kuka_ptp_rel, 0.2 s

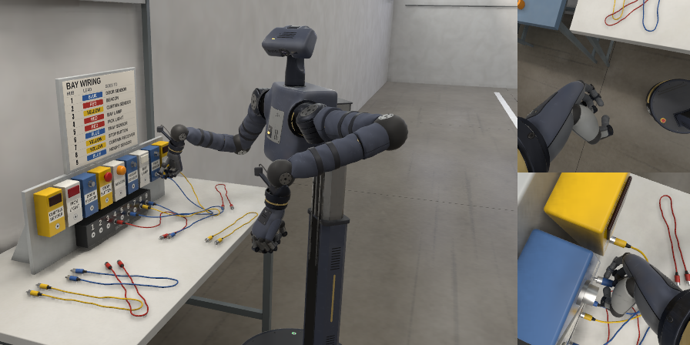R joints 2 46 0 114 31 -101 155, 466 -434 137, 64 16 -75, -51 -65 -57, 5, tips 9 35 105, 18 65 107, 7 45 62, -10 43 56, -22 42 51. L joints 58 104 -74 110 97 -66 17, 310 492 210, -50 -21 -84, -84 -12 53, 11, tips 17 -29 107, 18 -65 107, 7 -44 74, -10 -41 66, -21 -39 59. Torso joints 831. Base. Camera 798 1677 803, -33 -90 -29, -94 34 2

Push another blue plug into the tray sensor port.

R: PTP_REL {A1 -1.49, A2 -0.24, A3 0.54, A4 2.04, A5 -0.28, A6 -0.66, A7 0.87}
R: GRIP(7.3)
R: SET_thumb({thumb_x 3.3, thumb_y -3.9, thumb_z 1.0})
R: SET_middle({middle_x 0.0, middle_y -1.0, middle_z 4.1})
R: SET_ring({ring_x 0.1, ring_y -1.8, ring_z 3.3})
R: SET_little({little_x -0.4, little_y -1.0, little_z 1.9})
L: PTP_REL {A1 0.00, A2 0.04, A3 -0.02, A4 -0.01, A5 0.03, A6 0.03, A7 -0.06}
L: GRIP(10.5)
